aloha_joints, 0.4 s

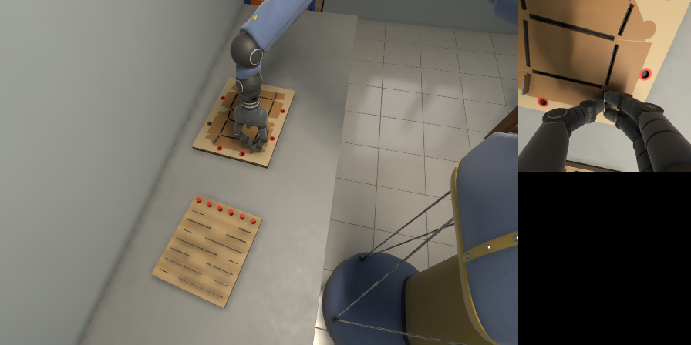R joints 93 51 -123 104 -54 -1 -44, 691 -339 49, 0 12 -99, -100 -7 -1, 0, tips 0 -11 176, 15 9 178, -15 9 178. Torso joints 825. Base. Camera 495 257 904, 14 -48 -86, -97 -22 -4
[1.619, 0.895, -2.152, 1.820, -0.942, -0.025, -0.762, 0.00, 0.000, -0.011, 0.176, 0.015, 0.009, 0.178, -0.015, 0.009, 0.178, 0.825, 0.000, 0.000, 0.000]

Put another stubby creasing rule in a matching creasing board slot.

[1.620, 0.832, -2.166, 1.821, -1.006, -0.093, -0.687, 0.00, 0.000, -0.003, 0.173, 0.015, 0.001, 0.175, -0.015, 0.004, 0.176, 0.825, 0.000, 0.000, 0.000]
